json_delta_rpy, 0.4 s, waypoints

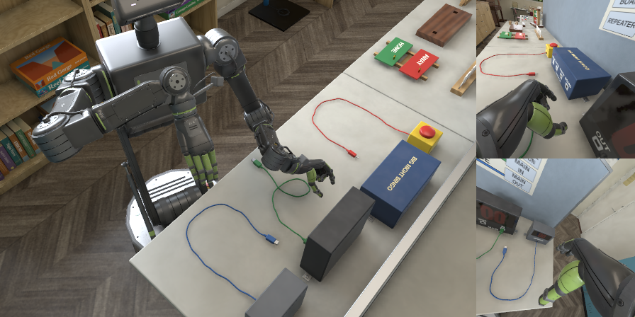R 427 -11 389, 0 0 -100, 100 0 0, 96, tips 15 -12 123, 21 106 124, 4 106 125, -13 107 122, -28 104 102. L 491 381 92, 65 25 -72, 36 -93 0, 34, tips 15 -13 124, 15 -81 125, 6 -43 74, -10 -41 65, -22 -39 59. Base. Camera 1073 -243 1279, -54 28 -79, 45 89 0

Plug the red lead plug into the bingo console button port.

{"right": {"position": {"x": 0.0, "y": 0.8, "z": 0.2}}, "left": {"position": {"x": -90.0, "y": 114.6, "z": -8.1}, "rotation": {"roll": -0.8, "pitch": 2.5, "yaw": -1.8}, "thumb": {"thumb_x": 0.0, "thumb_y": -0.8, "thumb_z": -0.1}, "index": {"index_x": 0.1, "index_y": -0.6, "index_z": 0.4}, "middle": {"middle_x": 0.0, "middle_y": -0.1, "middle_z": -0.3}, "ring": {"ring_x": 0.0, "ring_y": 0.0, "ring_z": 0.1}, "little": {"little_x": 0.2, "little_y": 0.2, "little_z": -0.5}}, "base": {"forward": 0.1, "left": 0.0, "turn_left": 0.0}}
